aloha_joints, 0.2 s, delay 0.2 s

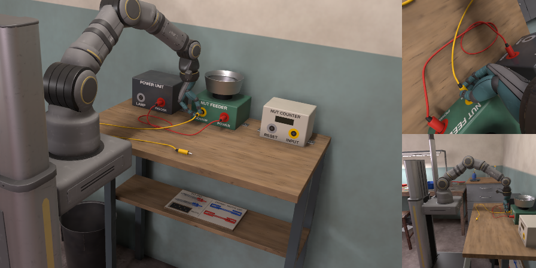R joints -5 47 -18 78 14 51 -109, 555 -103 846, 12 -64 -76, 1 76 -65, 8, tips 13 29 104, 18 49 106, 4 49 104. Torso joints 522. Base. Camera -721 -694 1381, 84 37 -40, 43 -90 7
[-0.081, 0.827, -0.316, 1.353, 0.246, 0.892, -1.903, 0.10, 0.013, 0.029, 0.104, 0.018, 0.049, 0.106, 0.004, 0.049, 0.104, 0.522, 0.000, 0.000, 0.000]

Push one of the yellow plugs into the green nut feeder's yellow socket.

[-0.079, 0.841, -0.314, 1.329, 0.247, 0.899, -1.900, 0.00, 0.014, 0.032, 0.103, 0.019, 0.046, 0.105, 0.004, 0.048, 0.103, 0.522, 0.000, 0.000, 0.000]
